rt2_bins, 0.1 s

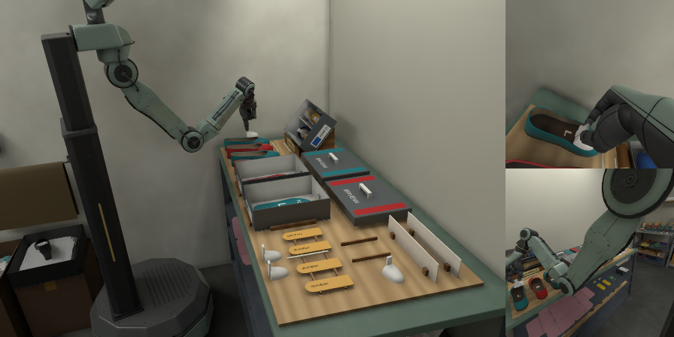R 643 108 129, 1 -1 -100, 48 88 0, 3, tips 20 41 148, 22 71 150, 8 53 78, -14 51 69. Base. Camera -124 -1649 767, 37 83 -41, 90 -43 -7

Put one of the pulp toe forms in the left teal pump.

0 127 131 125 129 127 137 254 128 128 128 128 128 128 128 128 128 128 128 128 128 128 128
